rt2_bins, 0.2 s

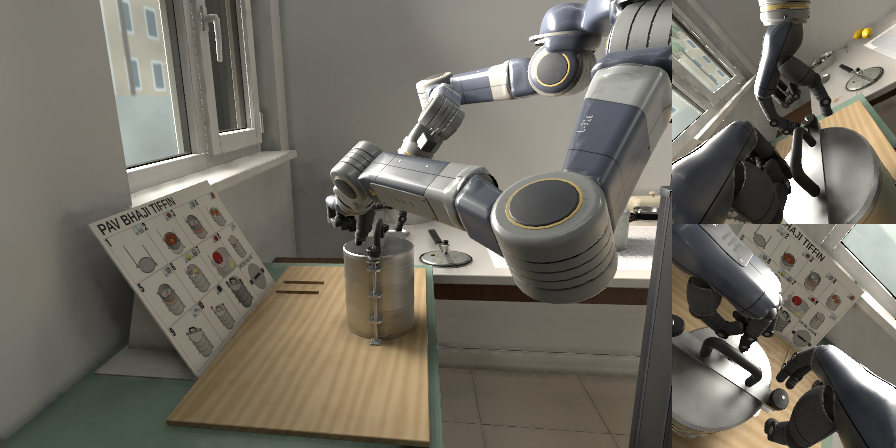R 432 -80 188, 0 1 -100, 100 0 0, 45, tips 15 17 124, 24 77 125, 6 77 126, -10 40 66, -21 39 59. L 472 3 179, 10 -34 -94, -25 90 -35, 0, tips 21 -44 80, 17 -51 125, 6 -43 74, -10 -40 66, -22 -39 60. Base. Camera 354 830 429, 18 -95 -25, -98 -18 -5

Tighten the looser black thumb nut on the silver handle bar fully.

0 128 128 128 128 128 128 135 128 128 128 128 128 128 128 128 128 128 128 128 128 128 128 128 128 128 128 128 128 255 128 128 128 128 128 128 128 128 128 128 128 128 128 128 128 128 128 128
